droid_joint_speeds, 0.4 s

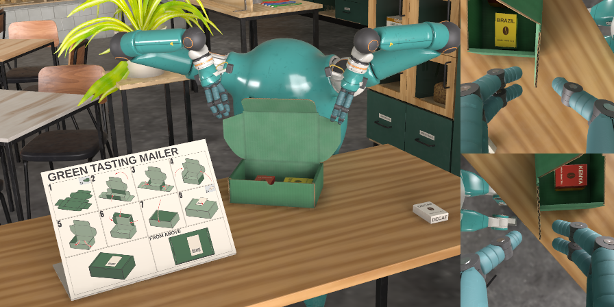R joints 129 78 -69 127 124 -76 74, 359 -86 1015, -6 34 -94, 99 11 -2, 35, tips 0 -27 145, 12 25 147, -12 25 146. L joints 82 120 -31 132 138 -79 51, 324 261 1011, 0 -34 -94, -99 -11 4, 34, tips 0 26 145, 12 -25 146, -12 -25 146. Torso joints 375. Base. Camera 2230 705 1608, -87 -36 -34, -37 93 -5

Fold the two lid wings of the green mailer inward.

[-0.14, -0.11, -0.08, 0.06, -0.18, 0.14, 0.06, 0.83, 0.000, 0.011, 0.000, 0.000, -0.012, 0.000, 0.000, -0.009, 0.000, -0.11, -0.11, -0.03, 0.15, -0.18, 0.18, 0.14, 0.84, 0.000, -0.013, 0.000, 0.000, 0.009, 0.000, 0.000, 0.009, 0.000, 0.000, 0.000, 0.000, 0.000]
